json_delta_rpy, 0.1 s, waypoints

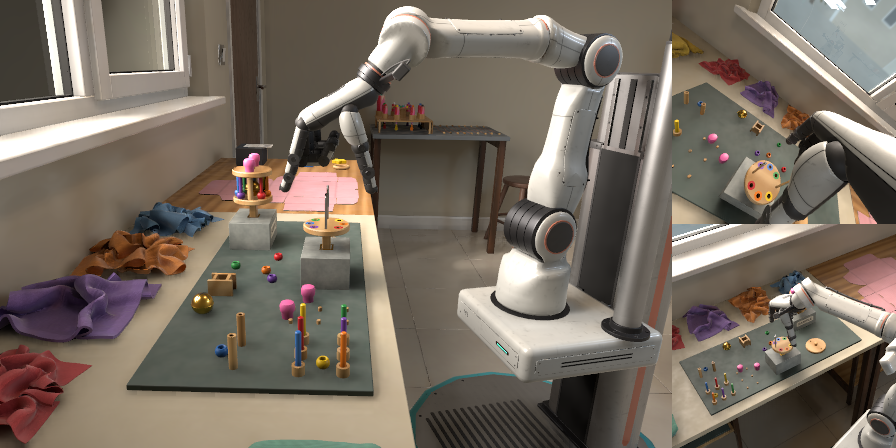R 543 27 196, 1 0 -100, 97 -25 1, 97, tips 22 -16 175, 22 143 178, 9 62 105, -14 56 97, -30 55 86. Base. Camera 745 937 410, -23 -93 -30, -97 23 1

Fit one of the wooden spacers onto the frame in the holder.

{"arm": {"position": {"x": -0.6, "y": -0.8, "z": 0.5}, "rotation": {"roll": 0.0, "pitch": 0.6, "yaw": 0.5}, "thumb": {"thumb_x": 0.3, "thumb_y": 0.7, "thumb_z": -0.1}, "index": {"index_x": -0.2, "index_y": 5.3, "index_z": -2.0}, "middle": {"middle_x": -0.2, "middle_y": -0.3, "middle_z": -0.2}, "ring": {"ring_x": 0.1, "ring_y": 1.0, "ring_z": -3.4}, "little": {"little_x": 0.0, "little_y": 0.0, "little_z": -1.7}}, "base": {"forward": 0.2, "left": 0.0, "turn_left": 0.0}}
